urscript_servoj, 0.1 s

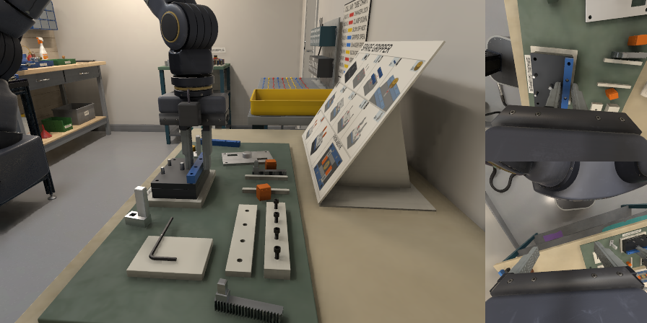R joints -48 -4 -9 113 -16 84 43, 273 -121 320, 0 0 -100, 0 100 0, 110. L joints 17 35 12 105 -39 45 -55, 453 265 65, 0 0 -100, 97 22 0, 21. Torso joints 535. Base. Camera 693 -208 266, -29 89 -36, 95 31 -1
servoj([-0.8388, -0.0655, -0.1526, 1.9765, -0.2798, 1.4630, 0.7509]) # right
rq_move(0) # right
servoj([0.2936, 0.6073, 0.2102, 1.8298, -0.6793, 0.7924, -0.9621]) # left
rq_move(206) # left
set_torso([0.535])
set_base([0.000, 0.000, 0.0000])

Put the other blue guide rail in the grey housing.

servoj([0.2945, 0.5758, 0.2247, 1.8255, -0.6577, 0.8271, -0.9796]) # left
set_base([0.000, 0.000, 0.0002])
